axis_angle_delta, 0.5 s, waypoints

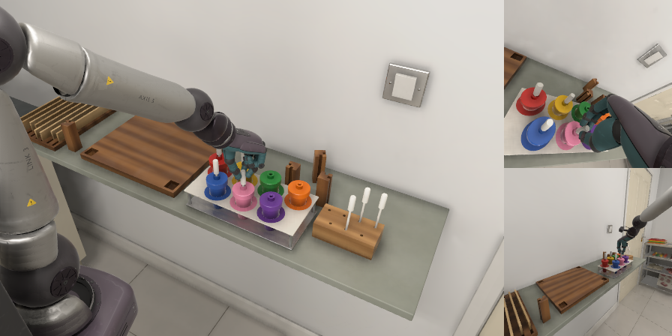R 435 -231 144, -1 -1 -100, 76 -65 1, 6, tips 16 34 125, 24 55 125, 7 56 126, -10 40 63, -22 39 57. Base. Camera -289 -422 762, 76 18 -63, 23 -97 -1

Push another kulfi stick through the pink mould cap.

position: 0.0 0.0 0.0; rotation: -0.99 0.16 0.00 3.4; gripper: 0.0; thumb: 0.0 0.3 -0.1; index: -0.1 -0.2 0.0; middle: 0.0 -0.3 0.0; ring: 0.0 0.0 0.0; little: 0.0 0.0 0.1
base: 0.0 -0.1 0.0
